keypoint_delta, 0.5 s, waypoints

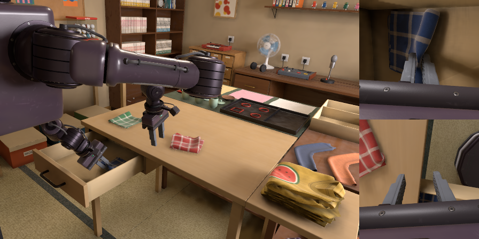R -54 460 880, 10 98 14, -44 17 -88, 45. L -265 632 932, 50 79 36, -48 60 -64, 10. Base. Camera 1332, 2 39 92, 100 -6 0

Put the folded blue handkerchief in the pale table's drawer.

R500500500 L497491495483513478481525475 B500500500
